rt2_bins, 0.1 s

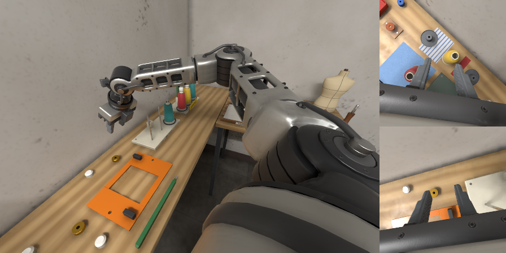R 573 -243 929, 48 10 -87, 21 -98 0, 42. L 366 356 1002, 33 33 -88, 71 -71 0, 42. Base. Head -52 36. Camera 94 -69 1240, 50 -64 -59, -79 -62 0

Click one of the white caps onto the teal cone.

0 130 148 118 128 128 130 157 128 128 128 128 128 128 157 128 128 128 128 128
